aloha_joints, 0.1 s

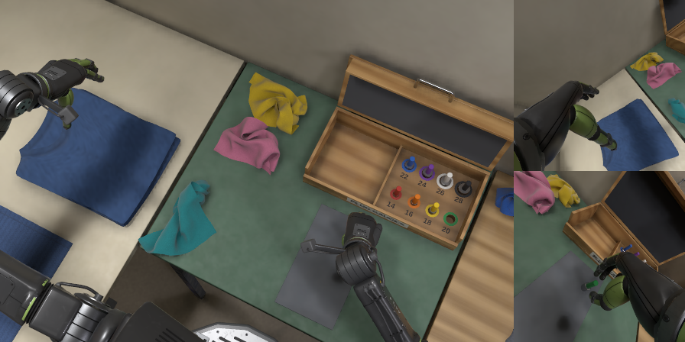R joints 45 40 -48 118 36 -86 45, 482 -146 925, 0 0 -100, 98 19 0, 31, tips 15 23 124, 24 70 125, 7 70 125, -10 40 66, -21 39 60. L joints 3 109 24 97 104 -77 15, 421 450 1225, 0 0 -100, -100 -1 0, 96, tips 15 12 123, 21 -106 124, 4 -106 125, -13 -107 122, -28 -104 102. Torso joints 432. Base. Camera 84 -174 2371, 29 19 -94, 45 -89 -4
[0.055, 1.899, 0.414, 1.696, 1.817, -1.344, 0.266, 1.00, 0.015, 0.012, 0.123, 0.021, -0.106, 0.124, 0.004, -0.106, 0.125, -0.013, -0.107, 0.122, -0.028, -0.104, 0.102, 0.781, 0.692, -0.838, 2.057, 0.623, -1.507, 0.784, 0.33, 0.015, 0.023, 0.124, 0.024, 0.070, 0.125, 0.007, 0.070, 0.125, -0.010, 0.040, 0.066, -0.021, 0.039, 0.060, 0.432, 0.000, 0.000, 0.000]

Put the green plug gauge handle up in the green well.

[0.055, 1.899, 0.414, 1.696, 1.817, -1.344, 0.266, 1.00, 0.015, 0.012, 0.123, 0.021, -0.106, 0.124, 0.004, -0.106, 0.125, -0.013, -0.107, 0.122, -0.028, -0.104, 0.102, 0.769, 0.693, -0.843, 2.054, 0.611, -1.493, 0.784, 0.33, 0.015, 0.023, 0.124, 0.024, 0.070, 0.125, 0.007, 0.070, 0.125, -0.010, 0.040, 0.066, -0.021, 0.039, 0.060, 0.432, 0.000, 0.000, 0.000]
